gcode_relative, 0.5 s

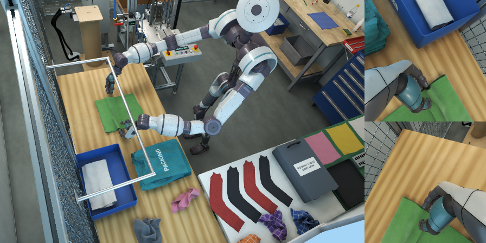R 859 -231 66, 28 81 -51, 26 -57 -78, 34, tips 22 30 153, 30 85 155, 6 85 154. L 861 97 58, 26 -82 -51, -27 -57 78, 34, tips 21 -31 153, 30 -85 155, 6 -85 154. Base. Camera 1124 1035 1669, -36 -44 -82, -90 38 19

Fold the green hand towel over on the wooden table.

T1 G91 G1 X-10.7 Y-1.2 Z19.2 A-5.8 B-2.7 C7.9 S34.1
T2 G91 G1 X-9.6 Y-0.4 Z20.7 A6.1 B-2.7 C-8.0 S34.2
